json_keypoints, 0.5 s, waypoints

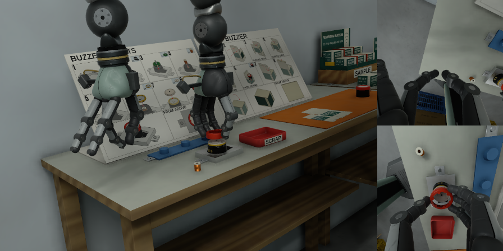R 439 -8 65, 0 1 -100, 96 -28 0, 43, tips 0 -28 144, 23 24 146, 0 33 147, -23 23 145. L 506 225 105, -1 -1 -100, 0 -100 1, 4, tips 0 12 145, 23 -103 129, 0 -10 147, -23 -103 129. Base. Camera -58 764 318, 58 -78 -25, -81 -58 -9
{"right": {"points": [438.7, -9.6, 184.5, 408.5, 0.6, 64.7, 468.6, -17.1, 64.4], "thumb": [0.0, -27.8, 144.2], "index": [23.0, 23.5, 145.7], "middle": [0.0, 32.5, 146.9], "ring": [-23.0, 22.7, 145.4]}, "left": {"points": [506.8, 226.4, 225.3, 506.0, 213.3, 105.4, 506.1, 237.6, 105.2], "thumb": [0.0, 12.2, 145.1], "index": [23.0, -102.6, 129.1], "middle": [0.0, -9.9, 146.7], "ring": [-23.0, -102.6, 129.2]}, "base": [0.0, 0.0, 0.000]}

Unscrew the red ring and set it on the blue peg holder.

{"right": {"points": [486.4, -24.6, 204.5, 462.9, -16.5, 84.6, 509.6, -30.3, 84.4], "thumb": [0.0, -14.7, 140.5], "index": [23.0, 19.5, 144.8], "middle": [0.0, 18.7, 144.0], "ring": [-23.0, 19.8, 144.8]}, "left": {"points": [506.1, 225.4, 224.3, 505.3, 212.1, 104.4, 505.4, 236.6, 104.2], "thumb": [0.0, 12.1, 145.2], "index": [23.0, -102.7, 128.6], "middle": [0.0, -10.1, 146.8], "ring": [-23.0, -102.7, 128.6]}, "base": [0.1, -0.5, 0.001]}
